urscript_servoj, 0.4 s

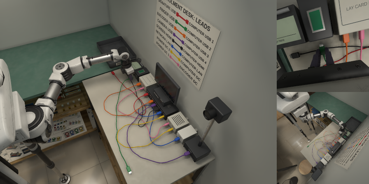R joints -64 93 87 73 -91 -84 -10, 830 280 32, 18 0 -98, 0 -100 0, 16. Torso joints 540. Base. Camera 444 -601 976, 30 59 -75, 89 -45 1
servoj([-1.1128, 1.6311, 1.5125, 1.2825, -1.5801, -1.4681, -0.1714])
rq_move(218)
set_torso([0.540])
set_base([0.000, 0.000, 0.0000])

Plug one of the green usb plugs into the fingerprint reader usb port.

servoj([-1.0870, 1.6296, 1.5113, 1.2603, -1.5761, -1.4700, -0.1750])
rq_move(255)
